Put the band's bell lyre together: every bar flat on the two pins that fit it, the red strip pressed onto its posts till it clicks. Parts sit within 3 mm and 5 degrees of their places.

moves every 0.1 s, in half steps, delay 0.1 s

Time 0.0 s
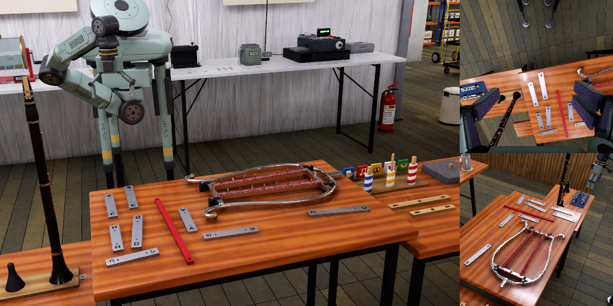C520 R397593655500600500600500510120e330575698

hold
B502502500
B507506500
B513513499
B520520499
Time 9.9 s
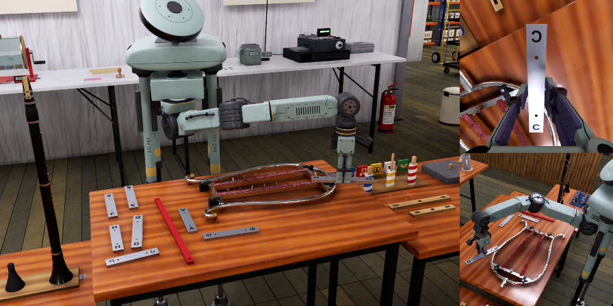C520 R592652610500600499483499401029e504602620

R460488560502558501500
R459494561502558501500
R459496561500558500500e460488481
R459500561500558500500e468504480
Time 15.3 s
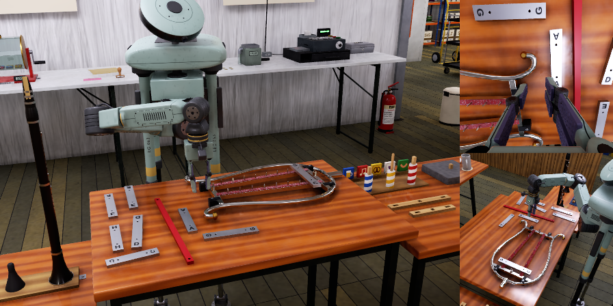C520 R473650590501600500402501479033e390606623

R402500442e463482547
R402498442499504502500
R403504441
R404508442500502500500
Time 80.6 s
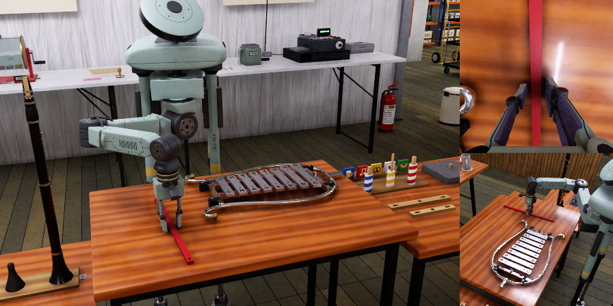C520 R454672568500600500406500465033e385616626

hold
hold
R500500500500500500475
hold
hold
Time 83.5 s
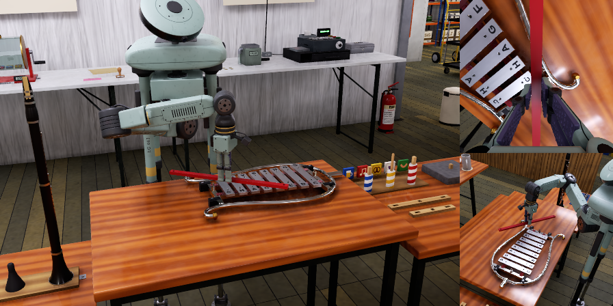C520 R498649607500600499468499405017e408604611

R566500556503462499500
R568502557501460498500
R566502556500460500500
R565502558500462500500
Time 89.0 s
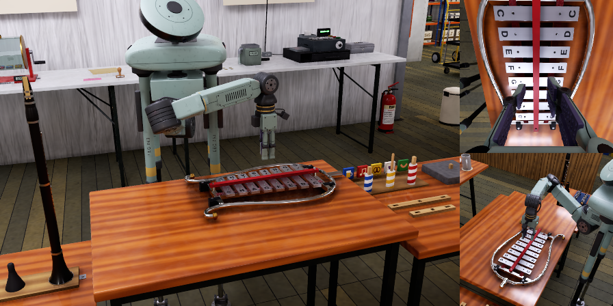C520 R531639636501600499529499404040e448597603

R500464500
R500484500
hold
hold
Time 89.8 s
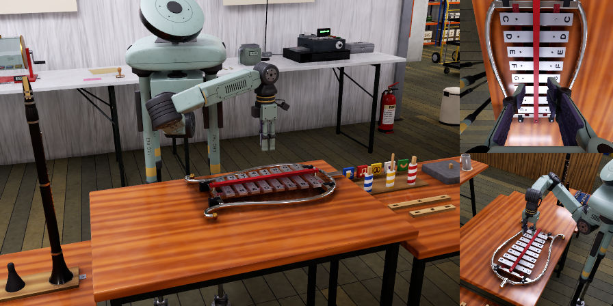C520 R531632636500600499529499404040e449593604

hold
hold
hold
hold
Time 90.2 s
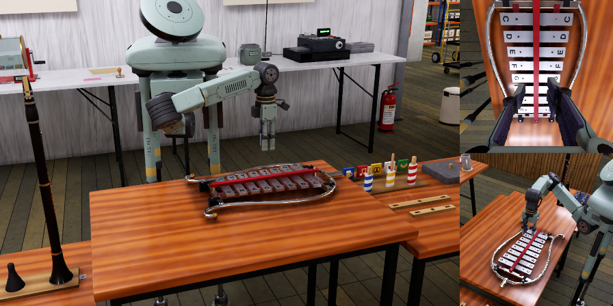C520 R531632636500600499529499404040e449593604

done
